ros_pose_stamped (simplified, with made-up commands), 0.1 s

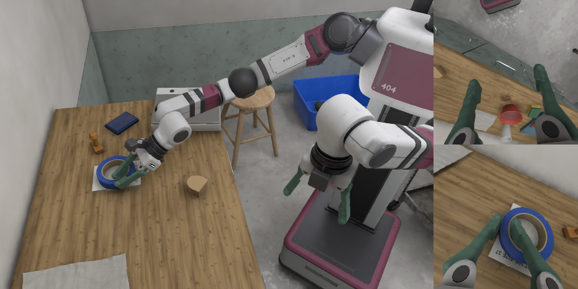R 629 -547 35, 71 -41 -57, -50 -87 0, 15. L 524 -62 200, 0 0 -100, 0 100 0, 100. Camera 972 12 756, -59 -41 -70, -58 82 0
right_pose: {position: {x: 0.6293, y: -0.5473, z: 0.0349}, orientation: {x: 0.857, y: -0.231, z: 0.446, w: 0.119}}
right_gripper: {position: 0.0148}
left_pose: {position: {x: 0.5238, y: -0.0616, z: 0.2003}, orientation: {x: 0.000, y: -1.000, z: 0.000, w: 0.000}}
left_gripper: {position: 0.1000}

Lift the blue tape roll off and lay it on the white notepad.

right_pose: {position: {x: 0.6294, y: -0.5475, z: 0.0336}, orientation: {x: 0.857, y: -0.230, z: 0.446, w: 0.119}}
right_gripper: {position: 0.0319}
left_pose: {position: {x: 0.5239, y: -0.0613, z: 0.2004}, orientation: {x: 0.000, y: -1.000, z: 0.000, w: 0.000}}
